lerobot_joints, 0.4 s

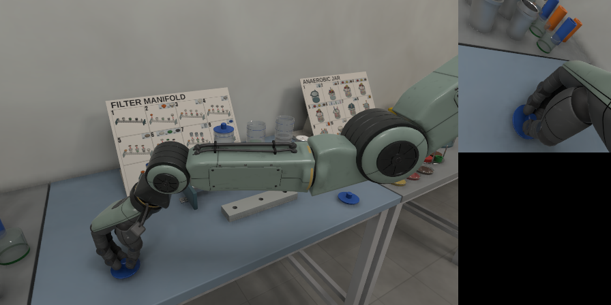R joints -35 42 48 -12 -54 20, 710 430 29, 0 0 -100, 94 33 0, 7, tips 20 41 148, 31 66 150, 8 68 150, -13 49 78. Torso joints 662. Camera 293 628 473, 53 -73 -43, -81 -58 0
{"j1.pos": -35.5, "j2.pos": 41.6, "j3.pos": 48.1, "j4.pos": -11.9, "j5.pos": -54.3, "j6.pos": 20.3, "grip.pos": 6, "thumb_x.pos": 19.7, "thumb_y.pos": 41.0, "thumb_z.pos": 148.4, "index_x.pos": 30.8, "index_y.pos": 66.1, "index_z.pos": 149.9, "middle_x.pos": 8.3, "middle_y.pos": 67.8, "middle_z.pos": 149.7, "ring_x.pos": -13.4, "ring_y.pos": 48.7, "ring_z.pos": 77.9, "t1.pos": 661.9}

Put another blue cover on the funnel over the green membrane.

{"j1.pos": -35.2, "j2.pos": 39.8, "j3.pos": 54.5, "j4.pos": -11.1, "j5.pos": -58.7, "j6.pos": 18.8, "grip.pos": 0, "thumb_x.pos": 20.7, "thumb_y.pos": 51.3, "thumb_z.pos": 146.1, "index_x.pos": 29.6, "index_y.pos": 60.4, "index_z.pos": 148.2, "middle_x.pos": 7.7, "middle_y.pos": 62.8, "middle_z.pos": 147.7, "ring_x.pos": -13.4, "ring_y.pos": 48.7, "ring_z.pos": 72.8, "t1.pos": 661.9}
